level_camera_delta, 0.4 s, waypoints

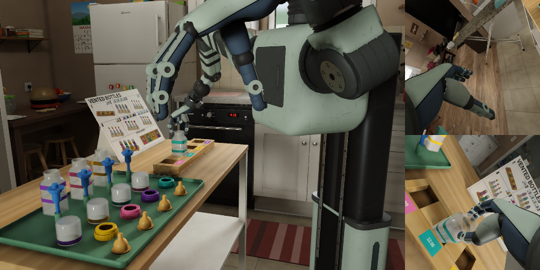R -100 315 1418, 1 100 0, -100 1 10, 36, tips 13 14 104, 20 63 105, 6 62 105, -9 36 47. L 7 47 336, 0 100 0, 96 0 27, 81, tips 13 10 103, 18 -89 104, 3 -90 105, -11 -90 102. Base. Camera 442, 0 23 97, 100 1 0

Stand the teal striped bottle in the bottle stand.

R500500500500500500510t500494500i500507500m500507500r500500501 L500500500500500500500 B500500500
